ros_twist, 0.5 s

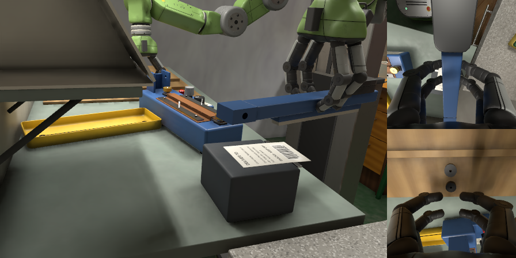R 513 -219 45, 4 17 -99, -98 22 0, 28, tips 19 -22 131, 18 22 130, -18 22 131, -18 -22 131. L 483 395 160, 0 0 -100, 1 100 0, 29, tips 18 22 146, 18 -23 146, -18 -23 146, -18 22 146. Base. Camera 926 731 292, -50 -79 -35, -85 52 5

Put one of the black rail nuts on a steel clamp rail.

right_twist: {linear: {x: -0.001, y: 0.001, z: -0.065}, angular: {x: 0.01, y: 0.00, z: 0.06}}
right_gripper: {position: 0.021}
right_thumb: {thumb_x: 0.002, thumb_y: 0.010, thumb_z: 0.000}
right_index: {index_x: 0.000, index_y: -0.010, index_z: 0.000}
right_middle: {middle_x: 0.000, middle_y: -0.008, middle_z: 0.000}
right_ring: {ring_x: 0.000, ring_y: 0.008, ring_z: 0.000}
left_twist: {linear: {x: 0.000, y: 0.000, z: 0.000}, angular: {x: 0.00, y: 0.00, z: 0.00}}
left_gripper: {position: 0.014}
left_thumb: {thumb_x: 0.000, thumb_y: 0.000, thumb_z: 0.000}
left_index: {index_x: 0.000, index_y: 0.000, index_z: 0.000}
left_middle: {middle_x: 0.000, middle_y: 0.000, middle_z: 0.000}
left_ring: {ring_x: 0.000, ring_y: 0.000, ring_z: 0.000}
cmd_vel: {linear: {x: 0.000, y: 0.000}, angular: {z: 0.000}}
